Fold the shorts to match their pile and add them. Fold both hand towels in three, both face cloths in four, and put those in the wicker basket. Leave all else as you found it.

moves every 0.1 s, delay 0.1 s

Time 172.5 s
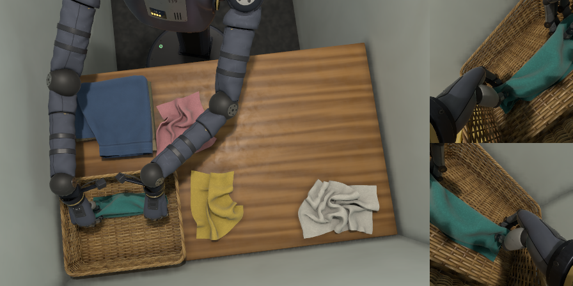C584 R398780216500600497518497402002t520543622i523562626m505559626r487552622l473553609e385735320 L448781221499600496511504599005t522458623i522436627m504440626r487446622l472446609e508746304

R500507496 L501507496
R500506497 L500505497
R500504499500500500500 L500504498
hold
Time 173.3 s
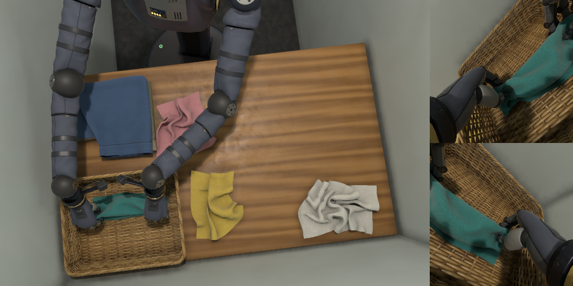C584 R398782214500600496518496402002t520544622i523562626m505559626r487552622l473553609e388734319 L448782220499600496511504599005t522458623i522436627m504440626r487446622l472446609e507745304

Rt501535478
Rt499526486i497477491m499489495r500502500l500503500 L501503499501500499500t498472485i498525490m501511495r500500499l500498501
Rt496503498i498493497m499500498r500509500l499507500 Lt495496497i499510496m500501498r500492500l499492501
Rt495491502i498498499m499501499r500509500l499509500 Lt494507501i499505498m500500499l500493500
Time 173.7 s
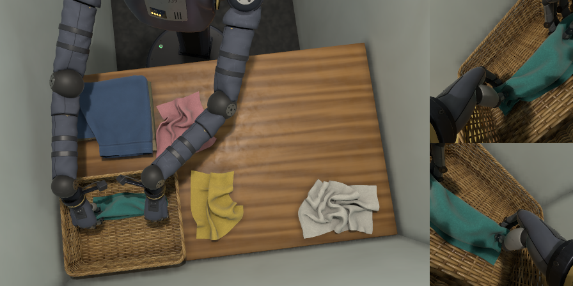C584 R398782214500600496518496402003t520543622i523562626m504559626r487553622l473555609e388734319 L448782220499600496511504599006t522458623i522435627m504440626r487446622l472445609e507745304

Rt495480502i498507499m500510499r500513500l500514500 L501503500501499500500t493518501i499495498m500491499r501485499l500487500
Rt495486502i499500499m500502500r500504500l501506500 L501503500t492512501i499502498m500497499r500495499l501494500
R500502500t496481501i499509499m501511500r500510500l500510500 Lt492518500i499493498m500489499r500490500l500490500
Rt497488500i500503499m500502500r500504500l500503500 Lt494512501i500496500m500496500r500497500l500495500
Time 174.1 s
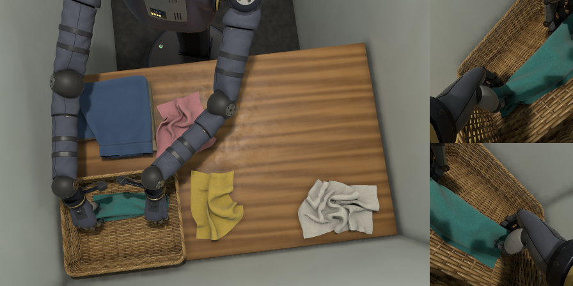C584 R398783214500600497518497402022t516529624i521566625m504566625r487564622l473567609e388734319 L448783220499600497510503599023t516471624i521434625m504434625r487433621l472433610e507745304

Rt498482499i500509500m500508500r500510500l500510500 Lt496517500i500489500m500492500r500492500l500490500
Rt498488499i500503500m500502500r500504500l500504500 Lt497513500i500494501
Rt499485499i500507501m500507500r500508500l500508500 Lt499514499i500494500m500494500r500493500l500492500
Rt499489499i500506500m500506500r500507500l500506500 Lt500511499i500497500m500495500r500495500l500495499
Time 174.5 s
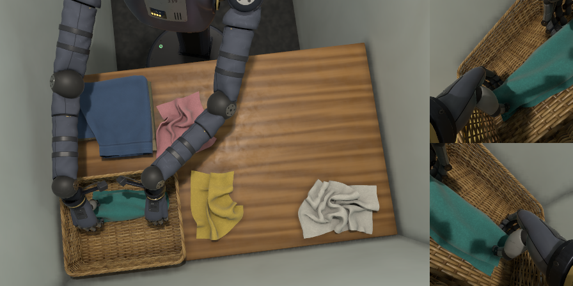C584 R398783214500600497518497402044t514514623i521573625m504573625r487573622l472575609e388734319 L448783220500600497510503599046t512486624i521424625m504426625r487426621l472424610e507745304

R500501500501500500500t499490500i500507500m500507500r500507500l500507500 Lt501509499i500496500m500495500r500494500l500495500
Rt499491500i500507500m500507500r500507500l501505500 Lt501509499i500494500m500494500r500494500l501494500
Rt500494500l500505500 Lt501506500r500495500l501496500
Rt500494500i500505500m500506500r500506500l501503500 Lt501506500i500494500m500494500r500494500l501497500
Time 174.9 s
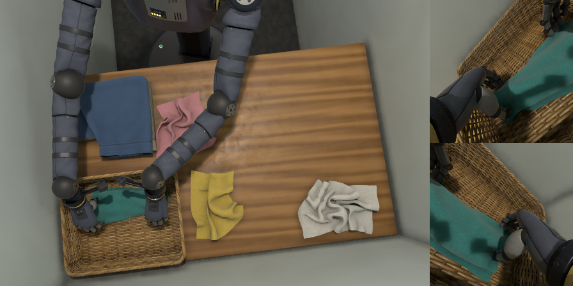C584 R398783214500600498518498402062t514504623i521581625m504581625r487581622l473583609e389733318 L449783220500600497510503599062t514496623i521419625m504419625r487419621l472416610e507745304

R499500500t500496500 Lt500503501l500497500
Rt500495501i500505500m500506500r500505500l500506499 L500500500501500500500t500504501i500495500m500495500r500495500l500494499
Rt500497501
Rt500496500i500506500m500505500r500505500l499507499 Lt500504500i500495500m500495500r500495500l500495499
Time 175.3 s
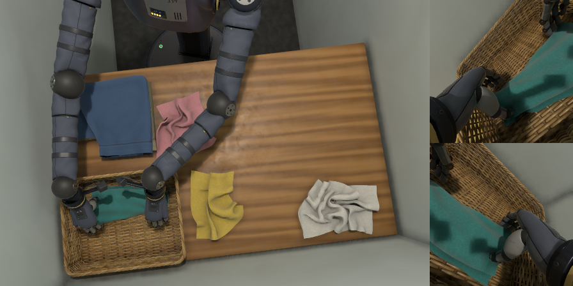C584 R398783214500600498518498402072t515500624i521586625m504587625r487587622l473588609e389733318 L449783220499600498510502599071t515500624i521413625m504413625r487413621l473411609e506745304

hold
Rt499495500i500506500m500505500r500506500l500504499 Lt500505500i500495500m500494500r500494500l500495498
Rt499496500 Li500496500l500497499
Rt499495500i500505500m500505500r500505500l500504498 Lt501504500i500495500m500495500r500495500l500496498
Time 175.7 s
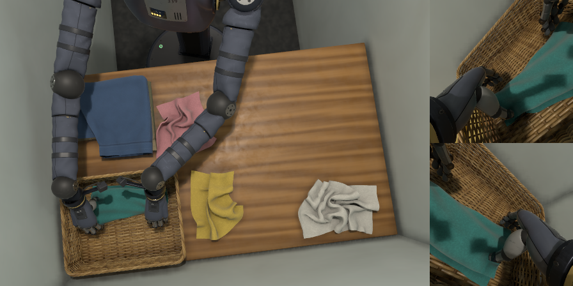C584 R398783214500600498518498402081t515497624i521593626m504592625r487593622l472594607e389733318 L449783220500600498510502599081t515504624i521408625m504408625r487407622l473406607e506744304

Rt499496499m500504500 Lt501503500i500496500
Rt499494499i500505500m500506500r500505500l500505498 Lt501505499i500495500m500495500r500495500l500496498
R500501500500500500500m500504500 Ll499495498
Lt500503500
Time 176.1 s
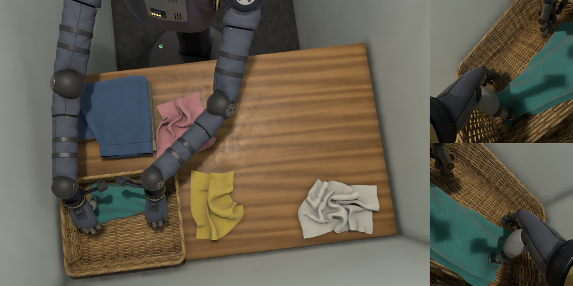C584 R398783214500600498517498402091t515492624i521598626m504598626r487598622l473596607e389733318 L449783220500600498510502599091t516508624i521402625m504403625r487402622l473404607e506745304

Lt499501500
Rt500499500 Lt499499501
Rt500501500 Lt499497501
hold
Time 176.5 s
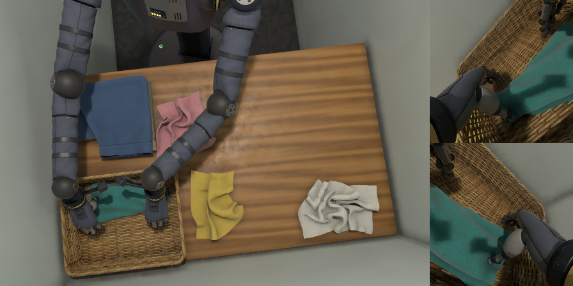C584 R398783214500600498517498402094t515491624i521599626m504599625r487599622l472599605e389733318 L448783220500600498510502599094t515510624i521401625m504401625r487401622l472401605e506745304

Rt500502501 Lt500497500
R500500500500500500500t500502501 Lt500497500
Rt500503501 Lt500497500
hold
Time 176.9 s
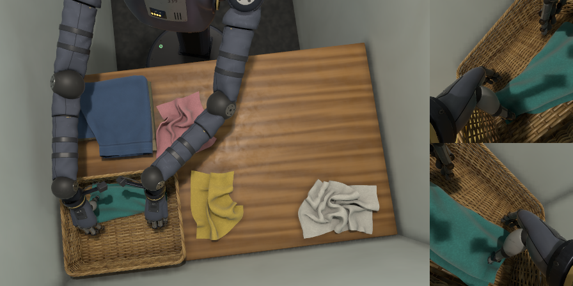C584 R398783214500600499517499402092t515492624i521599626m504599625r487599622l472599605e389732318 L448783220500600498510502599091t515506624i521401625m504401625r487401622l472401605e506745304

Rt500502500
Rt500503500
R500497499 L500496499
R500492499 L500491499
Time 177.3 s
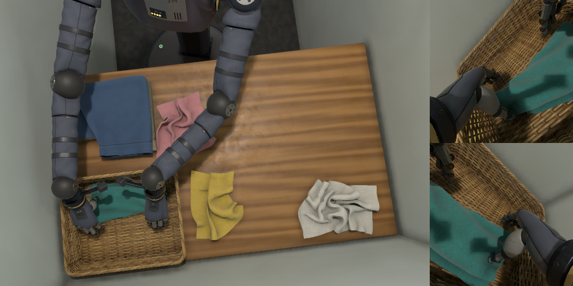C584 R398783215500600499517499402091t515494624i521599626m504599625r487599622l472599605e389732318 L449783220500600498510502599090t515506624i521401625m504401625r487401622l472401605e506745304

R500485500 L499484500
R500480500 L500480501
R500477502t500499500 L501478502t500501500
R501477503499500500500 L501478503499500500500
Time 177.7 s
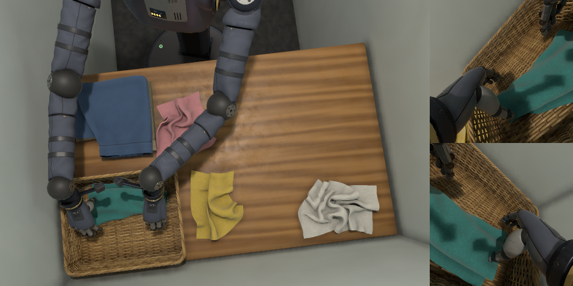C584 R398776214500600498517498402089t515495624i521599626m504599625r487599622l472599605e388731318 L448776220500600498510502599089t515505624i521401625m504401625r487401622l472401605e507743303

R501478505498500500500e484499505 L501478505
R500478506 L502478506499500500500e508495496
R500478507499500499500 L502479507499500500500
R501479507 L502480507499500500500
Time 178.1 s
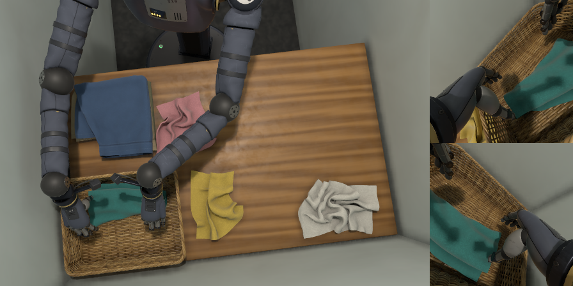C584 R398766216500600496517496402090t515494624i521599626m504599625r487599622l472599605e382730320 L449766222499600496510504599090t515506624i521401625m504401625r487401622l472401605e509741302

R501484506499500500500 L502483506
R501487504 L501487504
L500493502
R499497500
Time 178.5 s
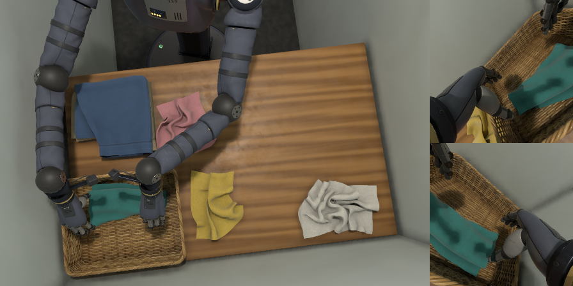C584 R398760219500600495517495402090t515494624i521599626m504599625r487599622l472599605e378730321 L450760224499600495510505599090t515506624i521401625m504401625r487401622l472401605e511740301

hold
hold
R501502500t500501500r500499500 L500501500499500500500t500499500i500501500m500501500r500501500l500501500
R501503499499500500500t500508502i500497501m500498500r500497500l500499501 L500502499t500496500i500503500m500503500r500503500l500502501
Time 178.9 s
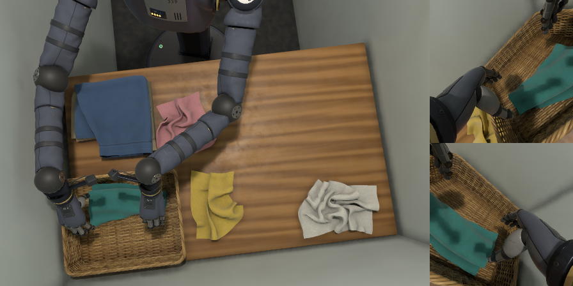C584 R398759219501600495517495402090t515494624i521599626m504599625r487599622l472599605e378729321 L450760224499600495510505599090t515506624i521401625m504401625r487401622l472401605e510739301

R500504499t500503500i500497500m500497500 L500504498499500500500t500490502i500505501
R500505498498500499500t500510501i500495501r500496500l500497501 L499505498498500500500t500497500i500503500m500503500r500503500l500498499
R500506498t501523500i500489501m500494500l500498501 L498506498498500500500t500493501i500504501m500503501r500502500l500503501
R500506498498500500500t500501499i500498499r500496500l500499500 L498506497498500500500t500482500i500510501m500505500r500504500l500504502
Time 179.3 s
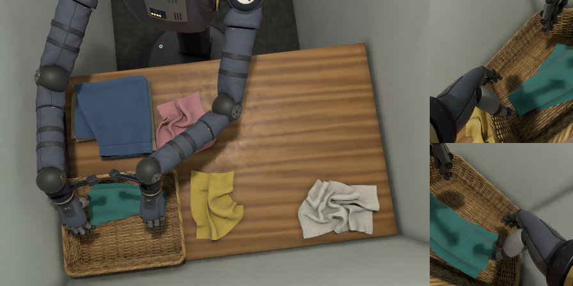C584 R398762218501600493517493402079t515502625i521595626m504596625r487596622l472596606e378731321 L449761223499600493510507599080t515500625i521406626m504404625r487404622l472401605e511740301

R500505498498500500500t500496499l500498501 L499505497498501500500t500500499i500500499m500501500l500503501
R500506499498500500500t499491499i500502499m500497500r500496500 L499505497498500500500t500491500i500505500m500504500r500505500l500504502
R500505498t500502500m500499500l500497502 L499505497498500501500t500507499i500497499l500501500
R500505498498500499500t501515500i500493501m500497500r500496500l500495502 L498506498498500501500t500495500i500503500r500504500l500503501
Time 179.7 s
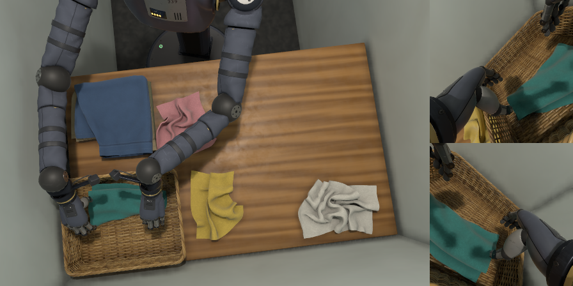C584 R398764217501600490517490402073t515504625i521593625m504591625r487592622l472594607e378732322 L449764222499600490510510599068t515492625i521410626m504408625r487408621l472408608e510741302

R501505498498500499500t500502500i500496500m500497500l500497501 L499506498498500500500t501481498i500510500m500506500r500503500
R501506498498500500500t500500499m500495500r500495500l500496501 L499506497498500500500t500499500i500504500r500504500l500504501
R501506498498500500500i500498499m500496500 L499505497498500500500t500501500m500502500
R500506499498500500500t500501500i500497500m500495500r500495500l500498500 L499505497498500500500t499508500i500501500m500504500r500505500l499502500
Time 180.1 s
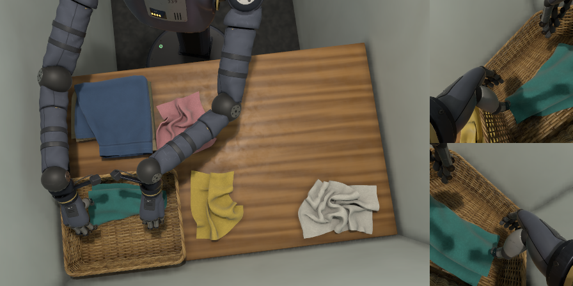C584 R398766216502599488517487402064t515509625i521588626m504587625r487587622l473587610e379734322 L448766220499599488510513599053t515483625i521417626m504414626r487413621l473414610e510743302

R500505498498500499500i500496500m500496500l499500499 L499505498498500501500i500502500l499500499
R500506498498500499500t500509500i500496500m500498500r500495500l499498499 L499506498498500501500t500498500i500503500m500504500r500504500l499497498
R501506499497500500500t501523497i500489499m500495499 L499506498497500500500t500500499i500499500m500501500r500504500l499498498
R500506499497500500500t500503500i500495500m500495500r500495500l499500498 L499506498497500500500t501490499i500504499m500503499r500505500l499502498
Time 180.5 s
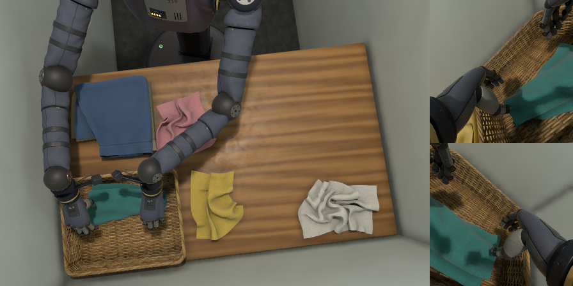C584 R398769215503599484517484403055t515514625i521583625m504583626r487582622l473582611e379736323 L448769219498599484510516598055t515488625i521418626m504417626r487417621l473418611e510744303

R500506499t500499500i500495500m500495500r500496500l500500499 L499506498498500500500t500498500i500503500m500504500r500503500l500496498
R500506499498500499500t499500500i500498500m500499500r500493500l500494500 L499506498498500500500t500496500i500505500m500505500r500505500l500503499
R501506499497500499500t501520496i500490499m500496499r500495500 L499506498497500500500t500497500i500505500m500505500r500505500l500504500
R500506499497500500500t500503500i500495500m500495500r500495500l500496500 L499506499497500501500i500505500m500505500r500505500l500509500
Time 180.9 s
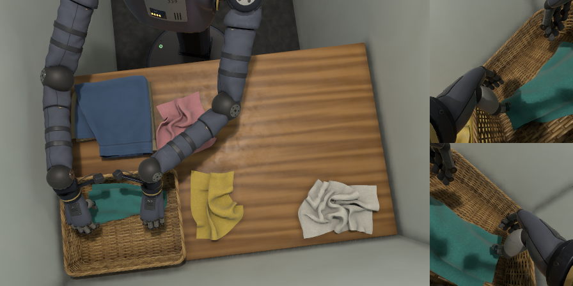C584 R399772214504598481517481403042t515520624i521576625m504578625r487576622l473579609e378738324 L447772218498598481510519598047t515483624i521421626m504422625r487423622l473418609e510745304

R500506499497500500500t500500501i500496500r500495500l500497500 L500506500497500501500i500505500m500505500r500505500l500505500
R500507500497500499500t499494502i500497501m500496501r500495500l500497500 L500506500497500500500t500497500i500505500m500505500r500505500l500504500
R500508500m500495500l500496500 L500507500498500500500t500497500i500505500m500505500r500505500l500505500
R500507500499500500500t500502500i500496500m500495500r500497500l500496500 L500507500499500500500t500497500i500505500m500505500r500505500
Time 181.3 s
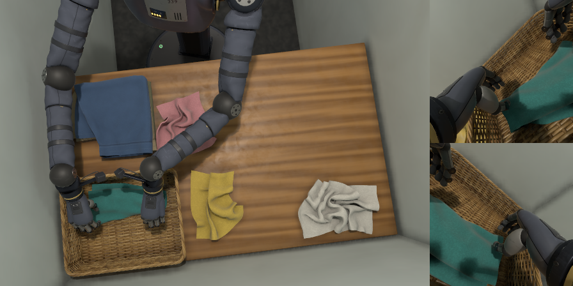C584 R399775214504597477517476404032t515525624i521570625m504573625r487570622l473574610e378741326 L447774218498597477510523597036t515479624i521428625m504428625r487429622l472425609e511748305

R500507500t500501500i500498500m500497500r500498500l500495500 L501508500t500497500i500505500m500505500l500505500
R500508500t501512497i500493498m500498499r500497500l500495500 L501508500t500497500i500505500m500505500r500503500l500504500
R500508500t500502500i500498500m500497500l500497500 L500508500t500496500r500502500
R500507501t501508498i500495499m500497499r500496500l500496500 L499507500t500496500i500504500m500504500r500503500l500504500
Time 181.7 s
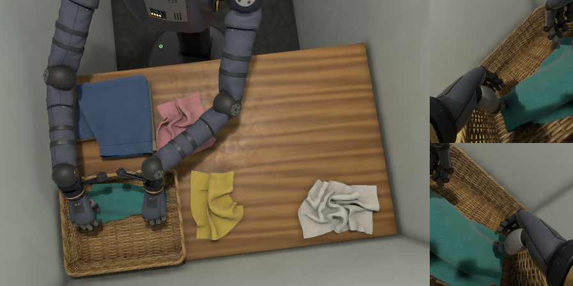C584 R398778214504597476517476404021t515531623i521564625m504568625r487567622l472569610e378742326 L447778218498597476510524597027t515475624i521434625m504434625r487433622l472431609e511749306

R500507501t502517494i500491497m500494498 L500507500t499496500
R500507500t500501501i500498500m500496500r500497500l500496500 L500507500t499496500i500503500m500503500r500503500l500504500
R501506500 L500507500t499497500l500502500
R501504500t499492503m500502501r500496500l500496500 L500505500t500494499i500505499m500502499r500507500l500507500
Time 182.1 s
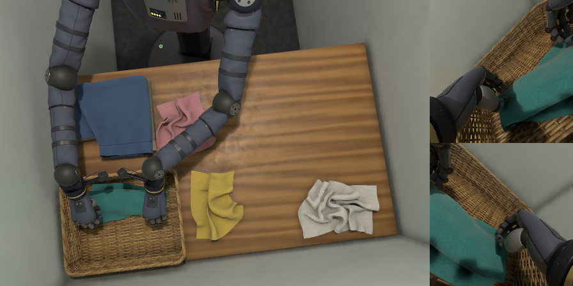C584 R398781214504597476517476404007t516539622i521559624m504563624r487563622l472565610e379744327 L447780218498597476510524597017t515469624i521437626m504438625r487437622l472435609e511750306

R500502500t501509497i500495499m500498499r500495500l500496500 L501503500t501484495i500510497m500505498r500507500
Rt500498501i500500501m500499501r500500499l500501500 Lt500499500i500502500m500501500r500503500l500503500
Rt500504499i500498500m500498500r500498500l500498500 Lt499505502i500496501m500499501r500496500l500496500
Rt499492502i500504501m500500501r500503500l500503500 Lt499511503
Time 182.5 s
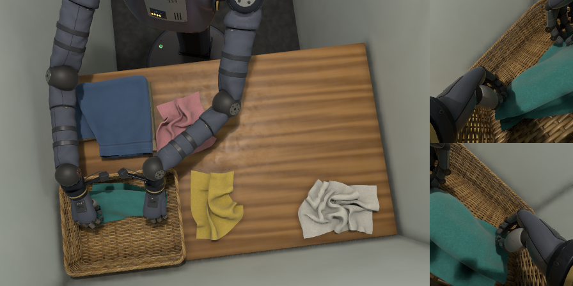C584 R399782214504597476517476404008t516538623i521559625m504562625r487560621l472562610e379744327 L447782218498597476510524597004t516461622i521443624m504441624r487442622l472440609e511751306

Ri500502500 Lt499509502
Lt500507502
L500500501
hold
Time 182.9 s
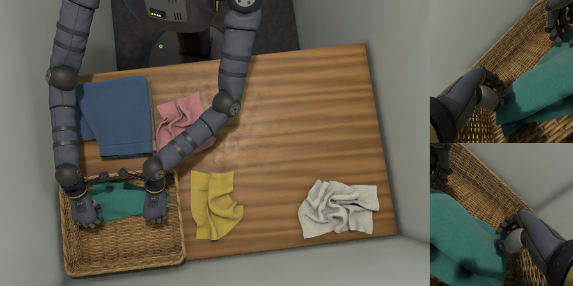C584 R399782214504597476517476404015t515533624i521562625m504562625r487562622l472564610e379744327 L447781217498597476510524597017t515470625i521438626m504439625r487437622l472436609e511751306

hold
R500501500 L500502500t499502500
R500503500 L500503500t499501500
L500503500
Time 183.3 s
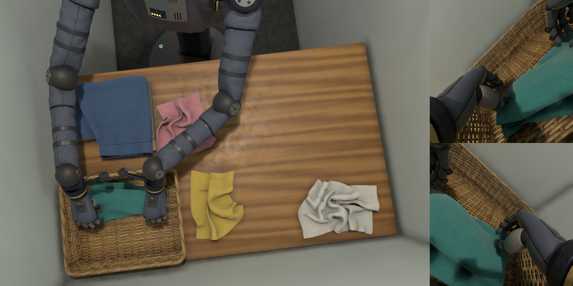C584 R399782214504597476517476404015t515532624i521562625m504562625r487562622l472565610e379744327 L447782218498597476510524597017t515470625i521438626m504439625r487437622l472436609e511751307

Rt499499501 Lt499501500
Lt499500500
hold
hold
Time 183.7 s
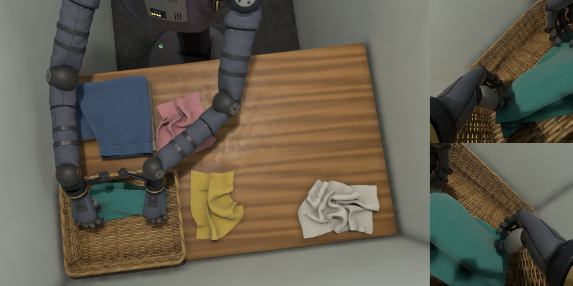C584 R399782214504597476517476404015t515532625i521562625m504562625r487562622l472565610e379744327 L447782218498597476510524597016t515470625i521438626m504439625r487437622l472436609e511751307

R500502500 Lt500500499
R500503500t500499500 L500502500
hold
hold
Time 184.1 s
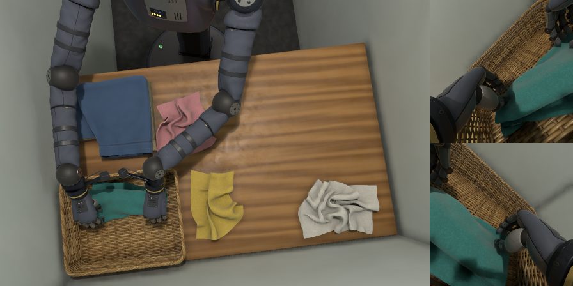C584 R399783214504597476517476404015t515532625i521562625m504562625r487562622l472565610e379744327 L447782218498597476510524597016t515469624i521438626m504439625r487437622l472436609e511751307

hold
Lt500500501
R500501500
R500503500 L500502499
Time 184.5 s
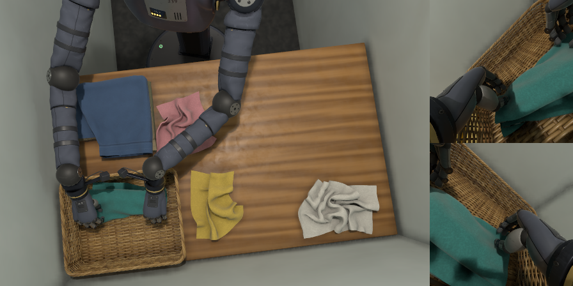C584 R399783214504597476517476404015t515532625i521562625m504562625r487562622l472565610e380744327 L447782218498597476510524597016t515469624i521438626m504439625r487437622l472436609e511751307

hold
R500502499t500498500
hold
hold
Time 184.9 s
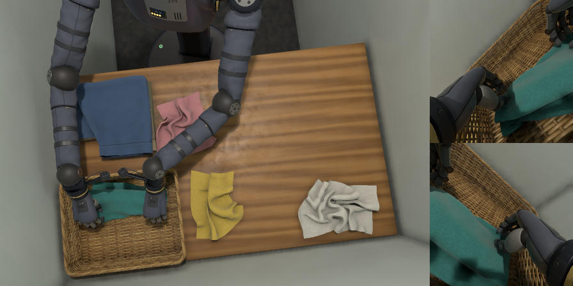C584 R399784214504597476517476404015t515532624i521562625m504562625r487562622l472565610e380745327 L447782218498597476510524597015t515468625i521438626m504439625r487437622l472436609e511751307

hold
Rt500499500
hold
R500501500
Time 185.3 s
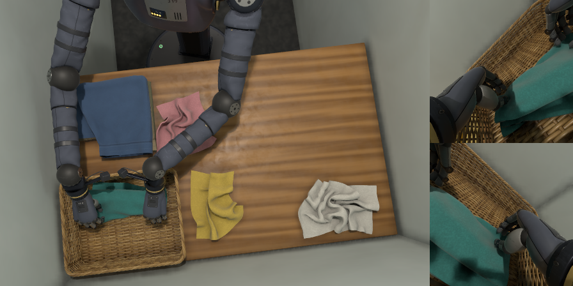C584 R399784214504597476517476404015t515532624i521562625m504562625r487562622l472565610e380745327 L447782218498597476510524597015t515468625i521438626m504439625r487437622l472436609e511751307

R500502500
hold
hold
hold
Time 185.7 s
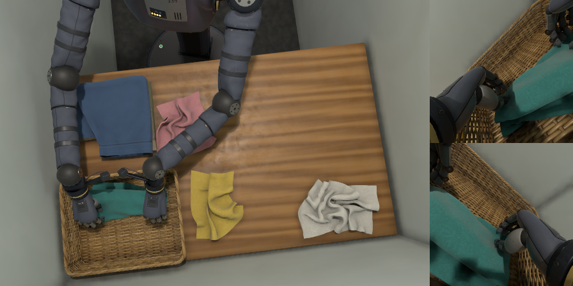C584 R399784214504597476517476404015t515532624i521562625m504562625r487562622l472565610e380745327 L447782218498597476510524597015t515468625i521438626m504439625r487437622l472436609e511751307

R500501498499500500500 L501502497499500500500
R500501496498500500500 L501502494498500500500
R501501494497501499500 L501502490497500500500t500500499
R501501492496501499500 L501502487496501501500
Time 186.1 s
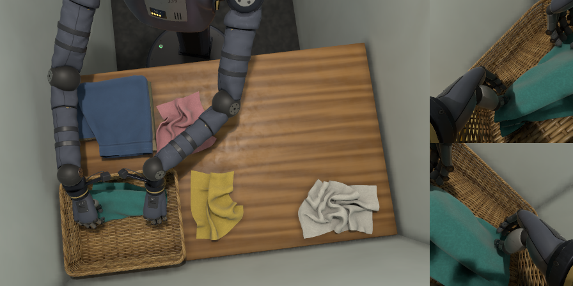C584 R399784213504597474517474405016t515531624i521562625m504562625r487562622l472565610e380745327 L447782216497597475510526596015t515468625i521438626m504439625r487437622l472436609e511751307

R501501491496501499500 L502501486496501501500
R502500490496501500500 L503501486495500500500
R502499491496501500500t500501500 L502501486495500500500
R501500491496501499500 L502501486496501501500t499501501
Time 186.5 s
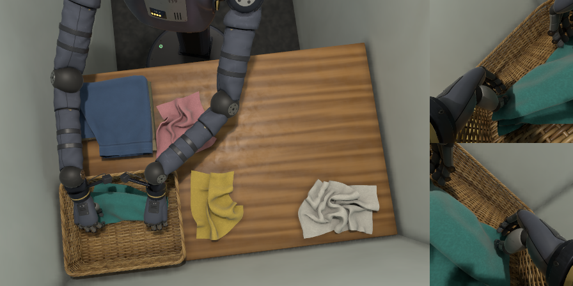C584 R399784209505595469515469406016t515531624i521562625m504562625r487562622l472565610e383745325 L447782211497595469511531594015t515468623i521438626m504439625r487437622l472436609e509750306

R501500491496501499500 L502501486496501501500
R501500491496501500500 L502501486495500501500
R501500491495501500500 L502501486495500501500
R502500491495501499500 L501501486495500500500
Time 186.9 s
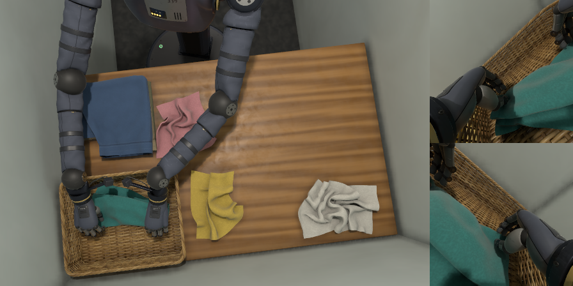C584 R400784205505593463513463408015t515532624i521562625m504562625r487562622l472565610e385744324 L448782205495593463511537592015t515468624i521438626m504439625r487437622l472436609e508748305

R502501492496501499500 L501501486495500500500
R501500492496501500500 L502502486496501501500t500501501
R501500491496501500500 L502502486496501501500e495490496
R502500490496501499500 L502501486495500501500e493488496
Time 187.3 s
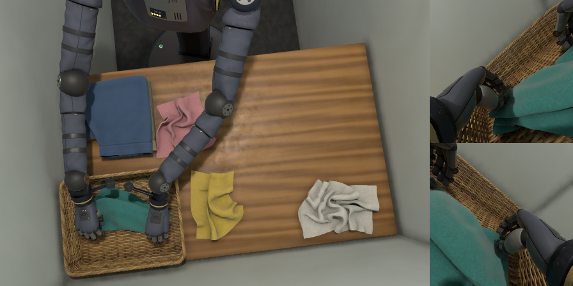C584 R400784201505590457512457411015t515532624i521562625m504562625r487562622l472565610e389743322 L448782199494591458512542590014t515467624i521438626m504439625r487437622l472436609e505745305

R501500490496501499500 L502502486495500500500e490488497
R501501491496501500500 L502502486496501500500t500502500e488488498
R500501493497501500500 L502502489497500501500e489489498
R501500495497501500500 L501501492497500501500
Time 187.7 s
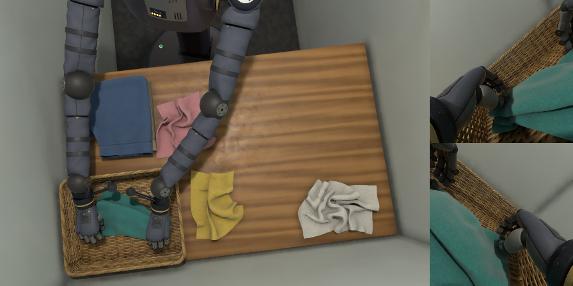C584 R401784197505588452510452413015t515532624i521562625m504562625r487562622l472565610e394740320 L449782193493588453512548587014t515467624i521438626m504439625r487437622l472436609e501740303

L502501495t500503500
hold
hold
hold
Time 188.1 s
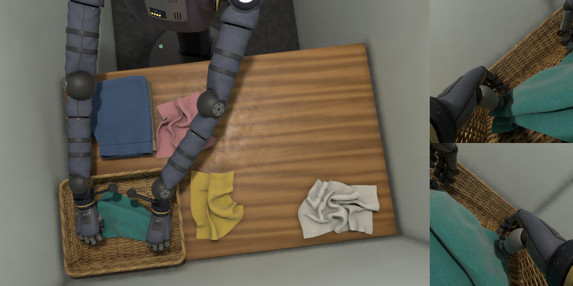C584 R401784197505587450509450414015t515532624i521562625m504562625r487562622l472565610e395739319 L449782192493587451512550586015t515468624i521438626m504439625r487437622l472436609e499738303

hold
Lt499503501
R500498499 L500500499
R500494499 L500498499
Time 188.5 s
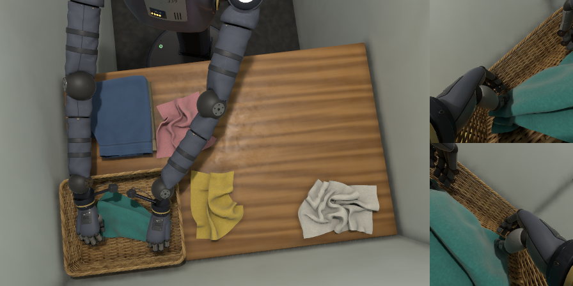C584 R401784197505587450509450414015t515532624i521562625m504562625r487562622l472565610e395739319 L449782192493587451512550586015t515468624i521438626m504439625r487437622l472436609e499738303

R500488499 L501492499e508497497
R500483500 L501485500e513495494
R500480500501500500500t500499500i500501500r500501500l500501500 L501479500t500503501m500499500r500499500l500499500e515494494
R500480501502499500500 L500476501501500500500t500501500e511493494
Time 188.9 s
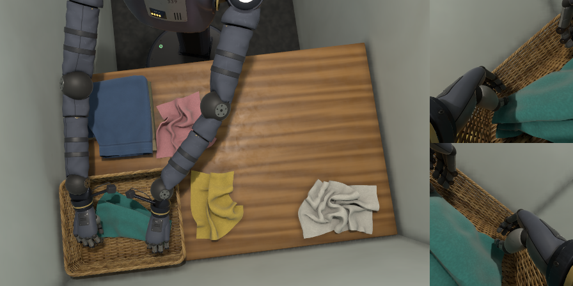C584 R401778196505587450509450414015t515532624i521562625m504562625r487562622l472565610e393739319 L449777192493587451512550586017t515470625i521438626m504439625r487437622l472436609e502736302

R500481504503496501500t500496500i500504500m500503500r500504500l500503500 L501474505502499500500t500502500i500497500m500496500r500497500l500496500e515494494
R501482508506493502500t500497500r500503500 L503470512504499499500t500501499
R502483512508492502500t500496500i500504500m500505500r500504500l500504500 L506468518505499499500t500503500i500495500m500495500r500496500l501496500
R503483515507493501500 L508468523505500500500m500497500
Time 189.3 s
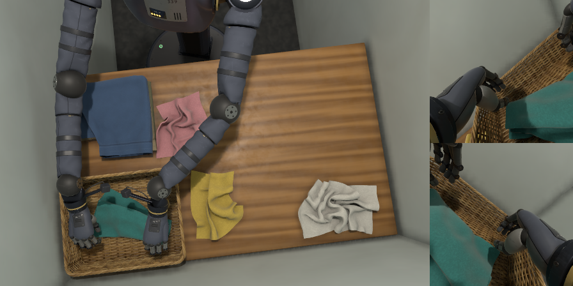C584 R401770199507590457516456412022t515529624i521565625m504565625r487566622l472567610e389737320 L450766195494589454511546588022t515472625i521435626m504435625r487435622l472432609e509734299

R504486518506493501500t500496500i500504500m500504500r500504500l500504500 L510470526505500499500t500503500i500496500m500496500r500496500l500497500
R503489518506494501500i500503500e482498506 L511472526505499499500
R503490517507494501500t500496500i500504500m500504500r500504500l500504500 L513475527505499499500t500504500i500496500m500496500r500496500l500496500
R504490517507493501500 L516478528505499499500
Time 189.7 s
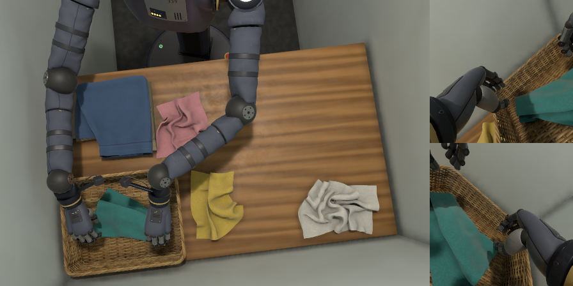C584 R403765206508594466526465410029t515525624i521569625m504569625r487570622l472571610e382736322 L454753206495592460510540591029t514475625i521431626m504431625r487431622l472429609e521734298

R506492517507492502500t500496500i500504500m500504500r500504500l500504500 L520483527505499500500t501504500i500496500m500496500r500496500l500495500
R506495516506491502500 L525489526505500500500l500497500
R506498514506489502500t500497500i500503500m500503500r500503500l500503500 L529495524505500499500t500504500i500497500m500497500r500497500l500496500e533500505
R505500511505489502500 L532499522505501499500r500498500
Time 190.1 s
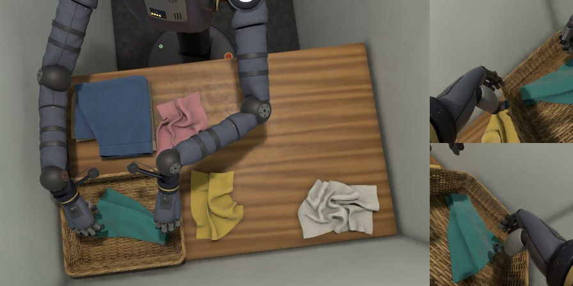C584 R405762214509597476538475411037t515521624i521573625m504573625r487574622l472575610e378735323 L464747218496594466510534593037t515479625i521427626m504427625r487426622l472424610e532734298

R505501509503489502500t500498500i500502500r500502500l500502500 L533500521505501500500t500503500i500497500m500498500r500497500l500497500
R505503508503490502500m500501500 L534500521504501500500i500498500
R504503507503491502500t500498500m500501500l500502500 L534500520504501499500t500502500i500498500m500498500r500498500l500498500
R504503507503492502500i500501500m500501500r500501500 L534501520m500498500
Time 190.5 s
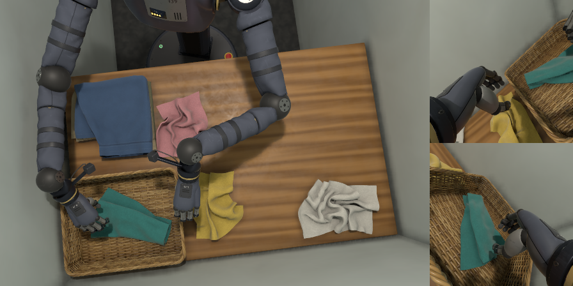C584 R407763218509598483552481417041t515519624i521575625m504575625r487576622l472577610e378733322 L478747228497596471512529595043t515482625i521424626m504425625r487423622l472421610e547735302

R504504506502492502500t500498500i500501500m500501500r500501500 L535501519503501500500t500502500i500498500m500498500r500498500l500498500
R504504505502493501500m500501500 L535501519503501500500
R503504505502493501500t501498500i500501500m500502500r500502500l500501500 L535501518503500500500t500502500i500498500m500498500r500498500l500498500e533494517
R503504505502493501500i500501500r500501500 L534501518503500500500e533494519
